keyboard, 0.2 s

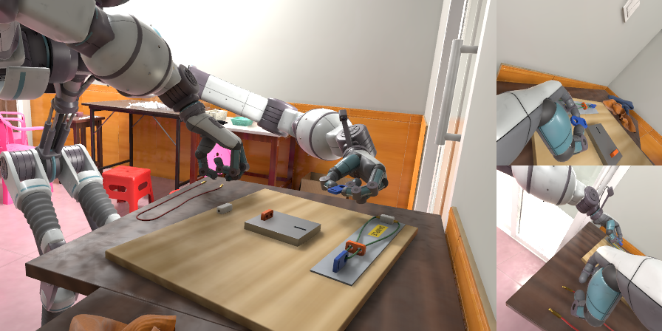R -52 275 956, 0 100 -2, 96 0 -29, 8, tips 24 38 133, 27 78 135, 8 55 93. L 193 232 759, -71 37 -60, -64 0 77, 7, tips 24 -38 133, 27 -74 135, 9 -56 78. Base. Camera 1078, 1 24 97, 100 -6 0

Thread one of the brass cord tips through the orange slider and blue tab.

R> f11 w7 e1 x1 L> x7
